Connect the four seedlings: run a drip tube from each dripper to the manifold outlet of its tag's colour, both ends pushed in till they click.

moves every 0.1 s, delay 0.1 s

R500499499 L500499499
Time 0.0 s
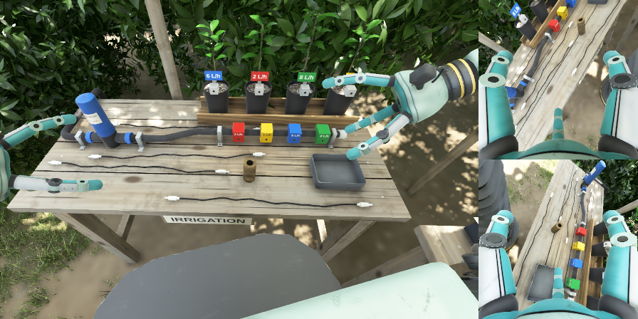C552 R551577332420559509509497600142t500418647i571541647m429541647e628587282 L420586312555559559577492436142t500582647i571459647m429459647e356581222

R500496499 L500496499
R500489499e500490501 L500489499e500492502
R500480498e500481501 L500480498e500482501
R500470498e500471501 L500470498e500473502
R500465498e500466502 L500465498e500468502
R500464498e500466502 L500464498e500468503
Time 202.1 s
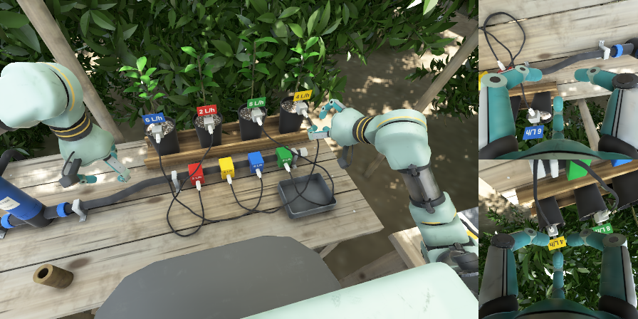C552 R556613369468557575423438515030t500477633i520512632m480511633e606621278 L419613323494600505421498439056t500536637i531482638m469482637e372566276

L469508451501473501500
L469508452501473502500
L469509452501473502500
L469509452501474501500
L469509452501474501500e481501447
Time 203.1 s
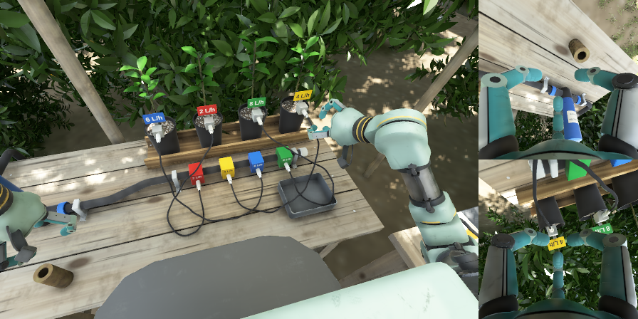C552 R556612369468557575423438515030t500477633i520512632m480511633e606621278 L394621286487599502483500401056t500536637i531482638m469482637e354564233

L480523468501483501500
L487528478500488501500
L493527488
L497522495500497500500
L499513498
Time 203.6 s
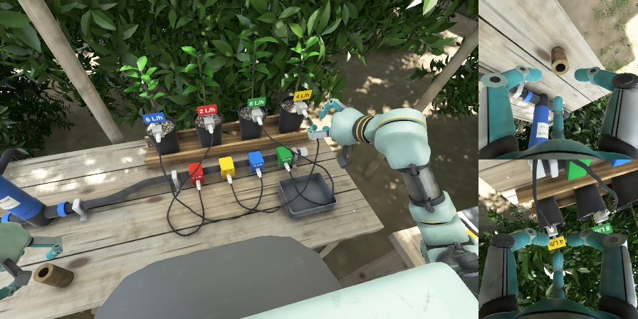C552 R556612370468557575423438515030t500477633i520512632m480511633e606621279 L388630278486599500499500400056t500536637i531482638m469482637e353564223

L500507499
hold
hold
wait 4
L502499500
hold
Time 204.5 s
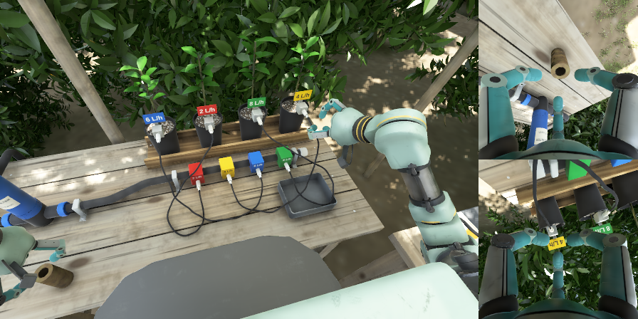C552 R556612370468557575423438515030t500477633i520512632m480511633e606621278 L388632278486599500500500400056t500536637i531482638m469482637e354565222

hold
hold
hold
L498511499
L495523499
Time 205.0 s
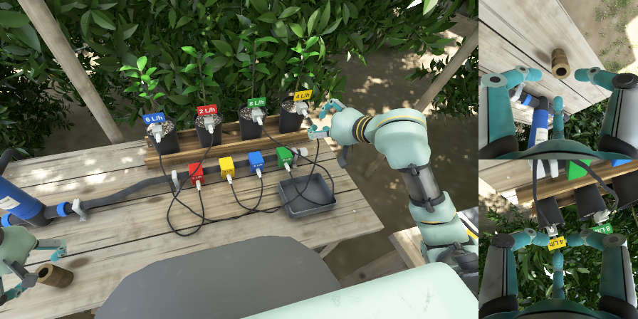C552 R556612370468557575423438515030t500477633i520512632m480511633e606621278 L388633278486599500500500400056t500536637i531482638m469482637e354565223

L493535498
L493539498
L496537498
L498532498
L500525499
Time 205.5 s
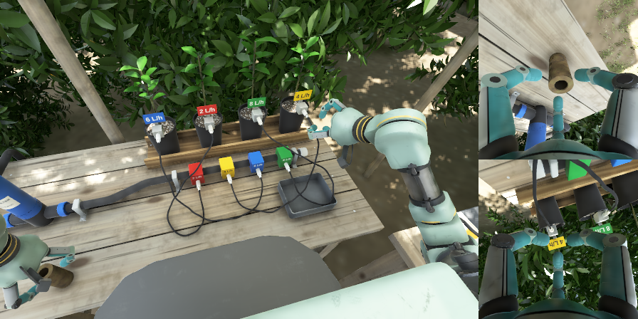C552 R556612370468557575423438515030t500477633i520512632m480511633e606621278 L386647278486599500500500400056t500536637i531482638m469482637e354570223

L500518499
L500511499
hold
hold
L501499499
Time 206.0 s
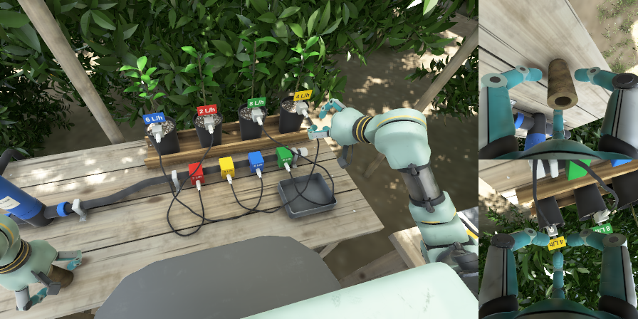C552 R556612370468557575423438515030t500477633i520512632m480511633e606621278 L386652278486599500500500400056t500536637i531482638m469482637e354572223

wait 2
Lt500498498i497502495m504502495
Lt500495495i496503495
Li496502496m504502496
Li496502499m504502499
Li496502500m504503500
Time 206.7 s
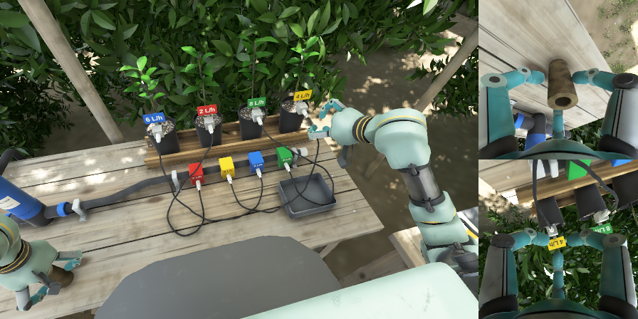C552 R556612370468557575423438515030t500477633i520512632m480511633e606621278 L386652278486599500500500400046t500531632i526485633m474485632e355572223

Lt500499500i496503500m504503500
Lt500497500i496503500m504503500
Li495503500m504502500
Lt500502501i495502500m500499500
Li495502500m499500500
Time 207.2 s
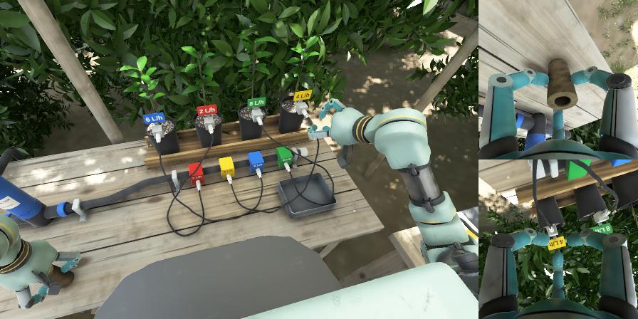C552 R556612370468557575423438515030t500477633i520512632m480511633e606621278 L386652278486599500500500400037t500530633i521488633m478487633e355572223

Lt500496499i497502498m504503498
Lt500490497i492504495m510506495
Lt500487494i488507491m515509491
Lt500489495m513508492
hold
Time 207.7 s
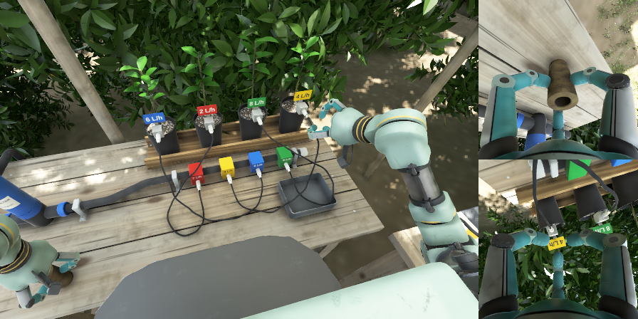C552 R556612370468557575423438515030t500477633i520512632m480511633e606621278 L386652278486599500500500400033t500528632i519489632m479487632e355572223

Lt500491496
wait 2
L500492499
L501484499
L505471501500502501500
L512463503500504501500
